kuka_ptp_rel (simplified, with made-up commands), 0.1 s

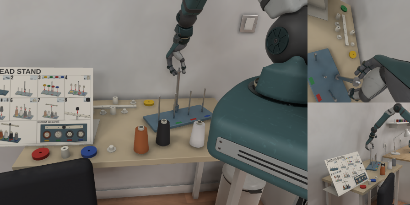R joints 36 40 98 23 -30, 505 -326 1003, -37 -11 -92, 92 -16 -35, 37, tips 15 21 124, 24 73 125, 6 73 125. Torso joints 760. Base. Camera 22 497 1309, 54 -72 -44, -79 -61 3

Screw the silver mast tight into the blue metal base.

PTP_REL {A1 0.14, A2 -1.46, A3 3.92, A4 -6.90, A5 1.34}
